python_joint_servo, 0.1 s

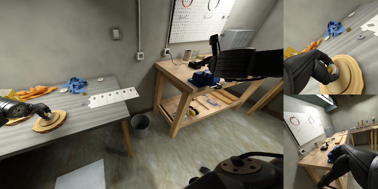R joints 29 135 -18 139 -126 62 -14, 423 -441 1135, 87 -3 -49, 1 -100 8, 81, tips 13 -10 103, 18 89 104, 3 90 105, -11 90 102, -24 88 86. L joints 81 53 -83 78 62 -54 41, 663 332 859, 6 -5 -100, -99 -13 -5, 30, tips 13 -19 104, 18 -59 105, 3 -64 105, -11 -58 102, -23 -58 91. Torso joints 609. Base. Head -22 38. Camera 132 -33 1292, 72 -30 -62, -38 -92 0
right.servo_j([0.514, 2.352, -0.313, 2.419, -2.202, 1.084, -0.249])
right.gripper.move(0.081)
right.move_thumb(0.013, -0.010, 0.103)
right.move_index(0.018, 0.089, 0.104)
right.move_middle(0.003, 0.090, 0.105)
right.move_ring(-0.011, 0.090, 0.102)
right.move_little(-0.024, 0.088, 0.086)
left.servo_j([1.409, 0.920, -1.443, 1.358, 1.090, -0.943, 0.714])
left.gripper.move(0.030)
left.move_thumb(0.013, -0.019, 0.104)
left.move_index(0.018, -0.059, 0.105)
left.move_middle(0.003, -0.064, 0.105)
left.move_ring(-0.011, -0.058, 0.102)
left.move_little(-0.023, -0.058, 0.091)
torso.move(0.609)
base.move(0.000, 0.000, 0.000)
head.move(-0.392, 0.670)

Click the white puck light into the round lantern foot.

right.servo_j([0.509, 2.351, -0.309, 2.417, -2.202, 1.085, -0.249])
left.servo_j([1.382, 0.930, -1.435, 1.350, 1.117, -0.903, 0.707])
left.gripper.move(0.015)
left.move_thumb(0.015, -0.053, 0.089)
left.move_index(0.017, -0.040, 0.099)
left.move_middle(0.004, -0.051, 0.101)
left.move_ring(-0.010, -0.052, 0.100)
left.move_little(-0.023, -0.057, 0.091)
